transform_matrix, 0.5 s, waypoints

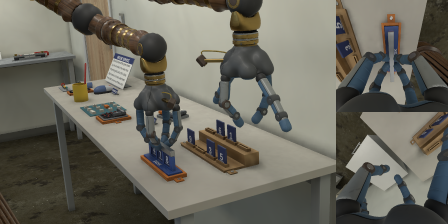R 765 -577 197, 1 1 -100, 97 24 1, 25, tips 0 -22 179, 146 0 157, 0 23 179, -146 0 157. L 582 -335 78, 1 0 -100, -54 -84 0, 16, tips 0 17 177, 18 -2 177, 1 -19 177, -17 1 177. Camera 398 -1579 514, 16 95 -26, 98 -19 -7
right matrix: -0.235 0.972 0.006 0.765 0.972 0.235 0.012 -0.577 0.010 0.009 -1.000 0.197; gripper: 0.025; thumb: 0.000 -0.022 0.179; index: 0.146 0.000 0.157; middle: 0.000 0.023 0.179; ring: -0.146 0.000 0.157
left matrix: 0.844 -0.536 0.008 0.582 -0.536 -0.844 0.000 -0.335 0.006 -0.005 -1.000 0.078; gripper: 0.016; thumb: 0.000 0.017 0.177; index: 0.018 -0.002 0.177; middle: 0.001 -0.019 0.177; ring: -0.017 0.001 0.177

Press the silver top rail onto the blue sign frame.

right matrix: -0.235 0.972 0.006 0.765 0.972 0.235 0.012 -0.577 0.010 0.008 -1.000 0.197; thumb: 0.000 -0.023 0.178; index: 0.145 0.000 0.158; ring: -0.145 0.000 0.158
left matrix: 0.845 -0.535 0.007 0.582 -0.535 -0.845 0.001 -0.334 0.006 -0.005 -1.000 0.065; gripper: 0.000; thumb: 0.000 -0.001 0.166; index: -0.010 0.000 0.159; middle: 0.000 0.010 0.159; ring: 0.009 0.000 0.159
